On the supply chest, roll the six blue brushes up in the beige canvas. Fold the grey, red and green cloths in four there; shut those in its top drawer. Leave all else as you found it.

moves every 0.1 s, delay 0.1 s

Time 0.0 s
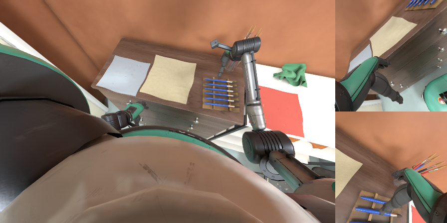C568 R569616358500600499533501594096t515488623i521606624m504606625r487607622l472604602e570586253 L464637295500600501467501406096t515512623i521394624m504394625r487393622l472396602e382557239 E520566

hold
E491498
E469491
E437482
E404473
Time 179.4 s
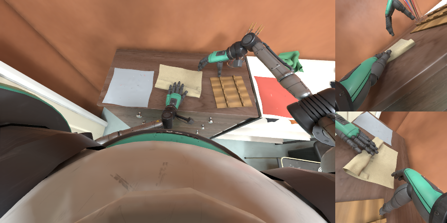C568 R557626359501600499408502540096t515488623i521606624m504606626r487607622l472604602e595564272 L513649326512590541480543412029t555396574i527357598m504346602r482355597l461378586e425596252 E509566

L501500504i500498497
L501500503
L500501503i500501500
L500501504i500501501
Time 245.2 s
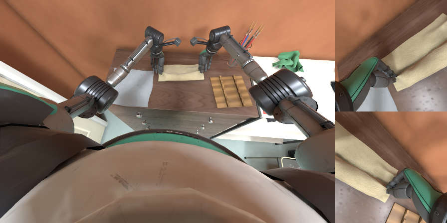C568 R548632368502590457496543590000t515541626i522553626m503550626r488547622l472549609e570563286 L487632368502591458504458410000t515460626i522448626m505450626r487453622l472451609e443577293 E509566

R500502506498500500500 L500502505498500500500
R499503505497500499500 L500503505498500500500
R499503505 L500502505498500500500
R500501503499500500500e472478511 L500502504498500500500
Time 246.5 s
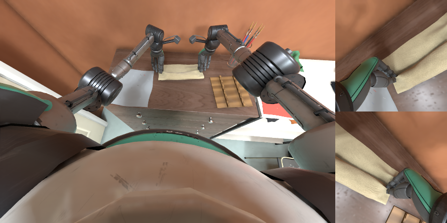C568 R548634371502588452497548588000t515541626i522553626m503550626r488547622l472549609e555551293 L487633371502588452504452412000t515460626i522448626m505450626r487453622l472451609e447573297 E509566

L500502502
Re498499500
L500499500500500499500
hold
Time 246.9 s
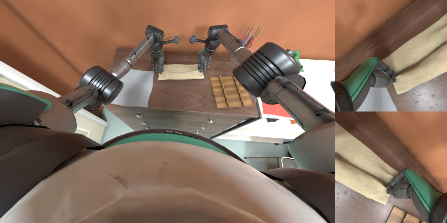C568 R548634371502588452497548588000t515541626i522553626m503550626r488547622l472549609e554551293 L487634371502588452504452412000t515460626i522448626m505450626r487453622l472451609e448572297 E509566

hold
R500501503503500500500 L500500500503500501500
R500503503507500500500 L500501500507500501500
R500504501508500501500 L500502500508500500500
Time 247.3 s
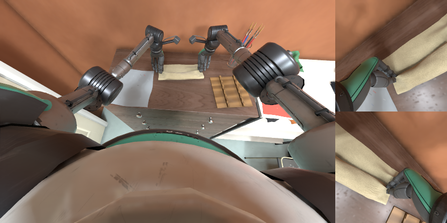C568 R548634371502589454497546589000t515541626i522553626m503550626r488547622l472549609e556553293 L487634371502589454504453412000t515460626i522448626m505450626r487453622l472451609e447573297 E509566

R500504499507500501500 L501501500507500500500
R499501501505500501500 L501500499505500500500
hold
hold
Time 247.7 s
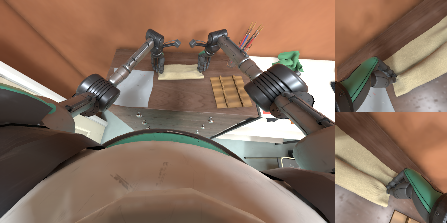C568 R548636372502593463496537593000t515541626i522553626m503550626r488547622l472549609e567561288 L487635372502593463504463407000t515460626i522448626m505450626r487453622l472451609e444577293 E509566

hold
hold
hold
R500499500501500500500 L500499502501500500500
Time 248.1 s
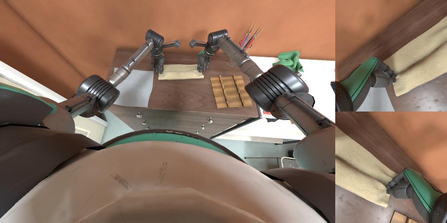C568 R548636372501593463496537593000t515541626i522553626m503550626r488547622l472549609e567561288 L487635372502593463504463407000t515460626i522448626m505450626r487453622l472451609e444577293 E509566

R500499501502500500500t501508497i499495498m501501499r500504501l499504500 L500499503503500500500t500491497i499505498m499498499r500496500l499496501
R501500502503500500500t500496499i499505500m500509500r500511501l499512501 L500499503503501500500t500503499i499495500m499490500r500489501l499490501
R501500502503499500500t500487499i499511500m500512500r500514500l500519501 L500499502503501500500t500512499i499489500m500485500r500486500l499484501
R500499502503499500500t500485500i499512499m500513500r500515499l501514500 L500498502503500500500t500514499i499487499m500487500r500484501l501486500
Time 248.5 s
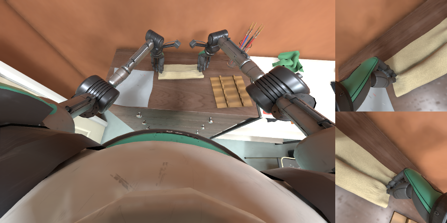C568 R548636373501594466496534594000t515541625i522554626m504553625r488551622l471554610e569562287 L487635373501594466504466406000t515459625i522446626m504447625r487448622l471447610e443577293 E509566

R500498502504500500500t500489500i500510499m500509500l501507499 L500499502503500500500r500490499l501491499
R500498502r500506500l501503499 L500499502503500500500l501495499
R500499502503500500500i500502500 L500499502503500501500t500501500
hold
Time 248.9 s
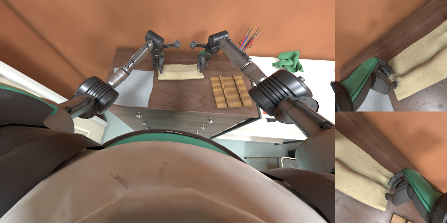C568 R548635374502595470496530595024t515527625i521566625m504566625r487566621l472568609e571563286 L487634374501595470503470405024t515473624i521434625m504434625r487434621l472432609e442578292 E509566

L500499500501500500500
R500499500
hold
R500498500 L499499500
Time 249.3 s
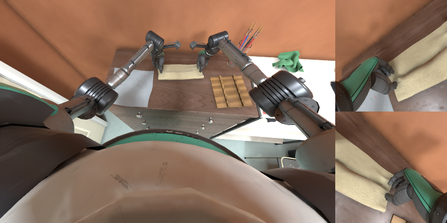C568 R548635375502596472496528596025t515527625i521567625m504566626r488567622l473569609e571564285 L487634374501596472504472404024t515473624i521433625m504434625r487433621l472431609e442578292 E509566

R499495500501500500500 L499496500501500500500
R498491500503500500500 L500492499503499500500
R499488500504500500500 L501488499504499500500
R499486499505500500500 L501487499504500500500
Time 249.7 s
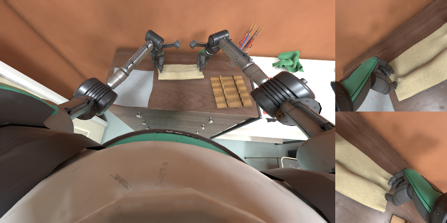C568 R548633375502597474496526596025t515527625i521567625m504566626r488567622l473569609e573564284 L487633374501597474504474403024t515473624i521433625m504434625r487433621l472431609e441579291 E509566

R499486497505500500500 L501487496505500500500
R499488493505500501500 L500488493506500500500e487505493
R500489488506500501500 L500489488506500500500e485506491
R501490484506500500500 L501490484505500500500
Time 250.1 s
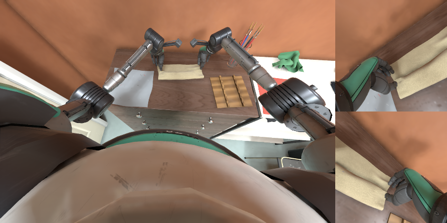C568 R547628374501598482496518598025t515527625i521567625m504566626r488567622l473569609e580566280 L487627373501598482504482402024t515473624i521433625m504434625r487433621l472431609e437581289 E509566

R501493483506500500500 L501493483506500500500
R500497483505500501500 L500496484506500500500
R500500484505500501500 L500499484505500500500
R500501485505500500500 L500501485504500500500
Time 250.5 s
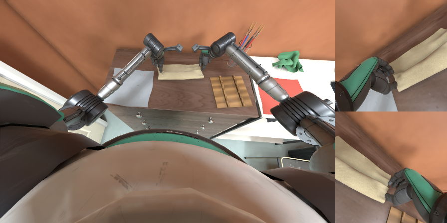C568 R548625366500600492496508600025t515527625i521567625m504566626r488567622l473569609e591570271 L488624366501600492505492400024t515473624i521433625m504434625r487433621l472431609e430585282 E509566

R501503485504500500500 L501503485504500500500
R501504486504500500500 L501503486504500500500
R500504488503500500500e510501489 L501503488503500500500
R500503491502500500500 L501503491502500500500
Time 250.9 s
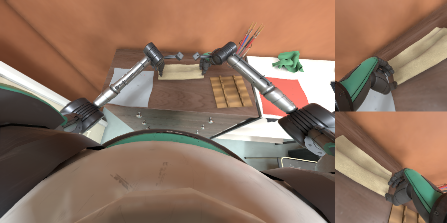C568 R548626361501600498496502600025t515527625i521567625m504566626r488567622l473569609e594572265 L488625361501600498505498400024t515473624i521433625m504434625r487433621l472431609e427587277 E509566

R500501496
L499501499
hold
L500500500
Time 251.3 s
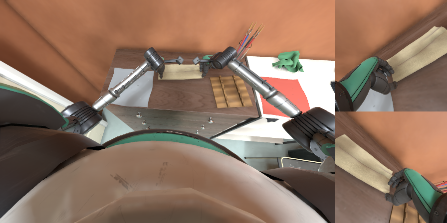C568 R548626359501600500496500600025t515527625i521567625m504566626r488567622l473569609e596572263 L488626358500600500504500400024t515473624i521433625m504434625r487433621l472431609e426588276 E509566

R500500500 L500500500
R500502501 L499502501
R501505502500500501500 L498505502501500501500
R502507503499500501500 L497507502
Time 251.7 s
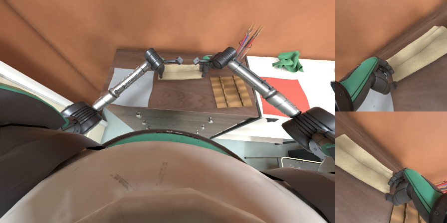C568 R548627359500600500496500600025t515527625i521567625m504566626r488567622l473569609e596572264 L488627359500600500504500400024t515473624i521433625m504434625r487433621l472431609e426588276 E509566

R502508503 L498508502500501500500
R501508503499501500500 L498508501
R501508501 L499508500
R500508500 L500509500
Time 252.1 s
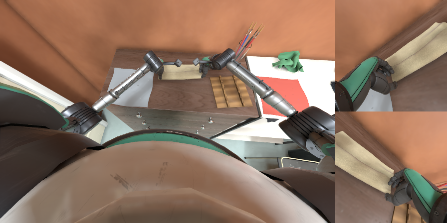C568 R549631360500600498497502600025t515527625i521567625m504566626r488567622l473569609e594573264 L487631359500600500504500400024t515473624i521433625m504434625r487433621l472431609e426588275 E509566

R500509499 L500509500
R500509500 L500508500
R500509500 L500508500
R500507500 L500507500
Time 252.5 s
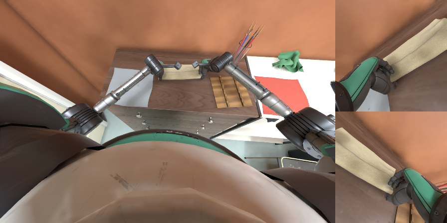C568 R549635360500600498497502600025t515527625i521567625m504566626r488567622l473569609e593574264 L487634359500600500504500400024t515473624i521433625m504434625r487433621l472431609e426589274 E509566

R500505500 L500505500
hold
L500501499
R500500500
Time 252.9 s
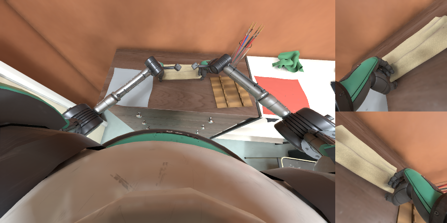C568 R549637360500600498497502600025t515527625i521567625m504566626r488567622l473569609e593575264 L487636359500600500504500400024t515473624i521434625m504434625r487433621l472431609e427589274 E509566

hold
hold
Li501500500
R500500500 L500501500
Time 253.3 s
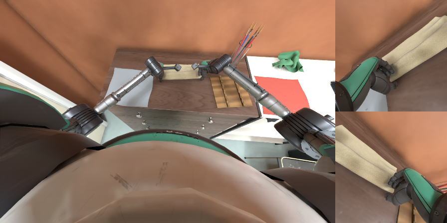C568 R549637360500600498497502600025t515527625i521567625m504566626r488567622l473569609e593575264 L487636359500600500504500400024t515473624i521433625m504434625r487433621l472431609e427589274 E509566

R500501500
R500502500 L500501500
R500502500
hold
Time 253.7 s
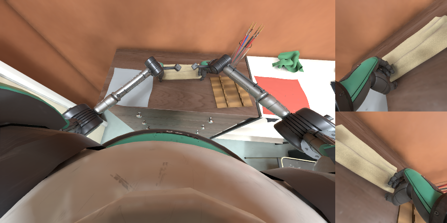C568 R549637360500600499497501600024t515527625i521567625m504566625r488567622l473569609e593575264 L487636360500600500504500400024t515473624i522434625m504434625r487433621l472431609e427589274 E509566

hold
hold
Rt500505500i500497500m500497500r500497500l500497500 Lt500497500i499503500m500503500r500503500l500503500
Rt500506500i500495500m500495500r500495500l500495500 Lt500495500i499504500m500505500r500504500l500505500
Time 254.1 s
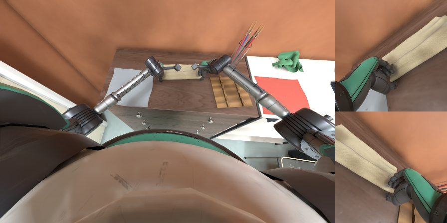C568 R549637361500600499497501600024t515527625i521566625m504566625r488567622l473569609e593575264 L487636360500600500504500400024t515473624i521434625m504434625r487433621l472431609e427589274 E509566

Rt500506500i500495500m500495500r500495500l500495500 Li500504500r500504500l500505500
Rt500505500i500495500m500495500r500495500l500495500 Lt500496500i500504500m500505500r500504500l500505500
R500501499t500505500i500495500m500495500r500495500l500495500 Lt500496500i500504500m500505500r500504500l500505500
Rt500505500i500495500m500495500r500495500l500495500 Lt500496500i500505500m500505500r500504500l500505500
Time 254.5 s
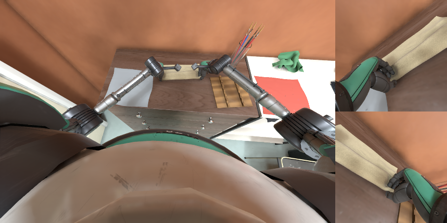C568 R549637360500600499497501600011t515534625i521561626m504559625r487560622l472562609e593575264 L487636360500600500504500400013t515467624i521438625m504440625r487439621l472438609e427589274 E509566

R500502500t500505500i500494500m500495500r500495500l500495500 L500502500t500496500i500505500m500505500r500504500l500505500
Rt500505500i500494500m500495500r500495500l500495500 Lt500496500i500505500m500505500r500504500l501505500
Rt500506499i500494499m500495500r500495500l500495500 Lt500496500i500505500m500505500r500504500l501505500
Rt500508499i500493499m500495500r500494500l500494500 L500502499t500496500i500506500m500505500r500505500l500505500
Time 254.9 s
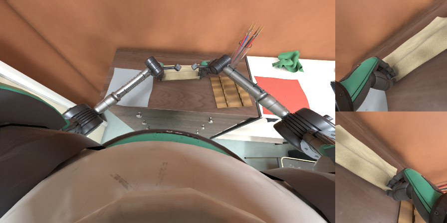C568 R549637361500600499497501600001t515538625i521555626m504554625r487554622l472556609e593575264 L487636360500600501504501400002t515462624i521444626m504446625r487444621l472444609e427589274 E509566

Rt500506500i500493499m500494500r500494500l500494500 Lt500495500i500506500m500505500r500505500l500505500
Rt501503499i500493498m500499499 Lt500495500i500507499m500505500r500505500l500505500
R501502499t501510497m501497499 Lt500493499i500507498r500505500
Rt501517495i499491497m501494498 Lt500494499i500505499m500502499
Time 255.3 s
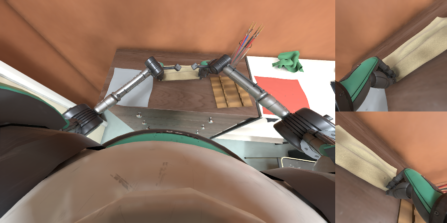C568 R549637361500600499497501600000t515537626i522552626m503552626r487548622l472550609e593575264 L487636360500600500504500400000t515461626i521448626m504451626r487450621l472450609e427589274 E509566

Rt501519495i499490497m501493498 Lt500490497i499506498m501503499
Lt501486495i499509497m501504498
Lt501485495
hold
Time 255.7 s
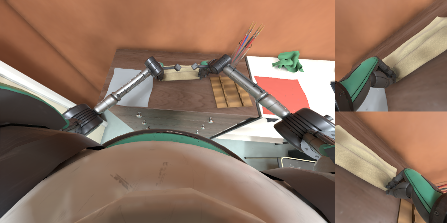C568 R549637361500600499497501600000t515539626i523552626m504551627r487547622l472549609e593575264 L487636360500600500504500400000t515461626i522449626m504452626r487453621l472451609e427589274 E509566

hold
hold
Li498509497
hold
R500502500
hold
Lm500504498
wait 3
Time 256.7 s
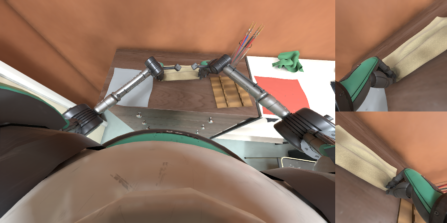C568 R549637361500600499497501600000t515539626i523552626m504551627r487547622l472549609e593575264 L487636360500600500504500400000t515461626i522449626m504452626r487453621l472451609e427589274 E509566

R501500500 L500500500
R501499500 L500499500
R501497501 L499497501
R501495501 L499495501500501500500
R501493501 L499493501499501500500
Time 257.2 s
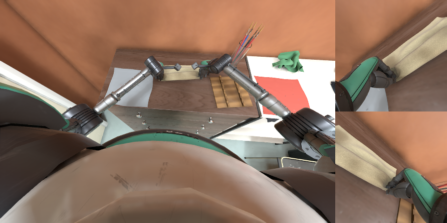C568 R549636360500600498497502600000t515539626i523552626m504551627r487547622l472549609e593575264 L487635359500600500503500400000t515461626i522449626m504452626r487453621l472451609e427589274 E509566

R500492501501500500500 L499492501
R500493501 L500493501
R501493501499500500500 L500494501499500500500
R501493502 L500493503
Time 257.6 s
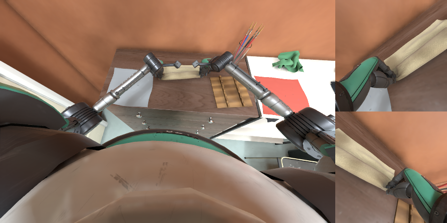C568 R549633361500600499497501600000t515539626i523552626m504551627r487547622l472549609e594574264 L487632360500600499503499400000t515461626i522449626m504452626r487453621l472451609e426588275 E509566

R500493504 L500493504499500500500
R500494504499500500500 L500494504
R500494504 L500494504499500500500
R500494504499500500500 L500495504498500500500
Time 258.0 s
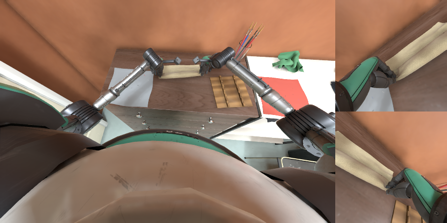C568 R549630362500600497497503600000t515539626i523552626m504551627r487547622l472549609e593573266 L487630361500600497503497400000t515461626i522449626m504452626r487453621l472451609e427587276 E509566

R500494505498500500500 L500495504
R499495506 L500495505499500500500
R499496506499500500500 L499495506499500500500
R500497506499500499500 L499497507498500500500
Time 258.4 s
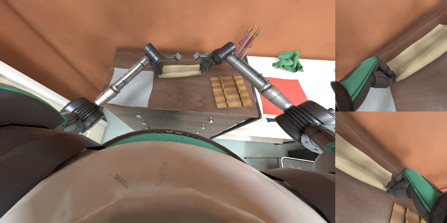C568 R549628365500600495497505600000t515539626i523552626m504551627r487547622l472549609e592572268 L487628364500600495503495400000t515461626i522450626m504452626r487453621l472451609e428587279 E509566

R501498506498500499500 L500498507
R500498506 L500499507499500500500
R500499507499500500500 L500499506498500500500
R500499507499500500500 L500499506
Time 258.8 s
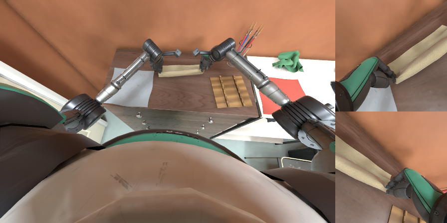C568 R549628367500600493497507600000t515539626i523552626m504551627r487547622l472549609e590571271 L486627366500600493503493400000t515461626i522450626m504452626r487453621l472451609e430585281 E509566

R500499506499500500500 L500499506499500500500
R500499505499500500500 L500500505499500500500
R500500505499500500500 L500500505
R500500504499500500500 L500499504
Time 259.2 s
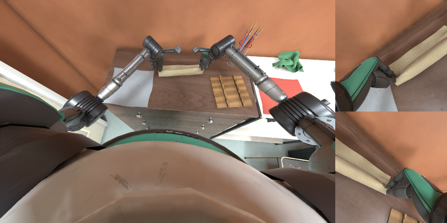C568 R549627370500600491497509600000t515539626i523552626m504551627r487547622l472549609e588570273 L487627369500600491503491400000t515461626i522450626m504452626r487453621l472451609e432584283 E509566

R500499503 L499499503499500500500
hold
L500500500
hold
